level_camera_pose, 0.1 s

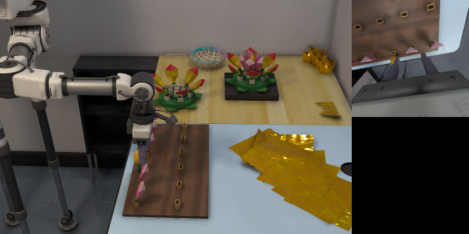R -116 803 1068, -5 100 1, -5 0 -100, 55. Base. Camera 942, -1 54 84, 100 3 0
R471701517495600501495500400055 B500500500

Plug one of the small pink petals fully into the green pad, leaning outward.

R471704516495600500493499400055
